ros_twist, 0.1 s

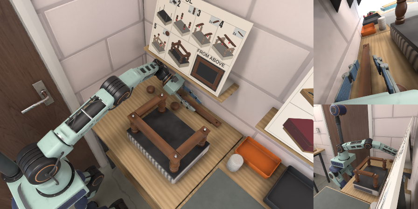R 740 -112 49, 17 -88 -45, -98 -15 -9, 52. Base. Camera 130 -486 924, 42 46 -79, 73 -68 -1

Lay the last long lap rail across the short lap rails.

twist: {linear: {x: 0.028, y: -0.014, z: -0.051}, angular: {x: 0.00, y: 0.00, z: 0.00}}
gripper: {position: 0.052}
cmd_vel: {linear: {x: 0.000, y: 0.000}, angular: {z: 0.00}}
